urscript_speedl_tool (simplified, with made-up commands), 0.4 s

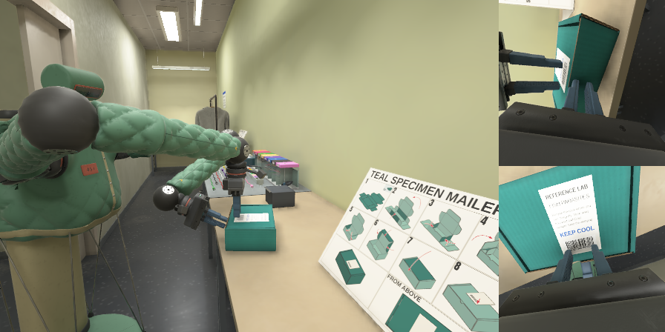R -44 310 885, 0 100 0, -4 0 -100, 36. L -93 349 888, 91 41 -4, -41 91 1, 13. Base. Camera 404, 0 17 99, 100 1 0

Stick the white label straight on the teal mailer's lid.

right: speedl(in_tool([0.002, 0.022, -0.039, 0.00, 0.00, 0.00]), a=5)
right: rq_move(79)
left: speedl(in_tool([-0.016, -0.012, -0.041, -0.01, 0.00, 0.01]), a=5)
left: rq_move(132)
set_base([0.000, 0.000, 0.000])
